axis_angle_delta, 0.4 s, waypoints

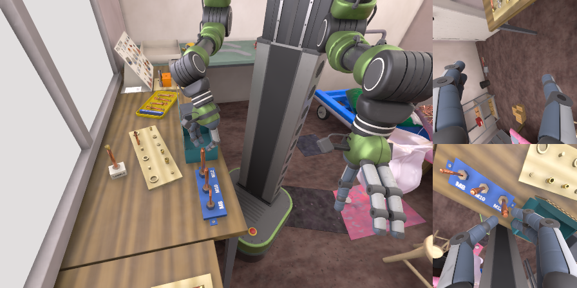R 340 -35 167, 4 -6 -100, 1 -100 6, 22, tips 0 -20 145, 12 19 146, -12 19 146. L 379 388 273, 62 35 -70, -61 -35 -71, 126, tips 0 75 145, 12 -74 147, -12 -74 147. Base. Camera 697 317 601, -58 -49 -65, -65 76 1

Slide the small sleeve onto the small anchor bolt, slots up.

right position: 6.5 -0.2 0.8; rotation: -0.03 0.05 1.00 0.7; gripper: 2.2; thumb: 0.0 0.0 0.0; index: 0.0 0.0 0.0; middle: 0.0 0.0 0.0
left position: 0.0 0.0 0.0
base: 0.0 0.0 0.0
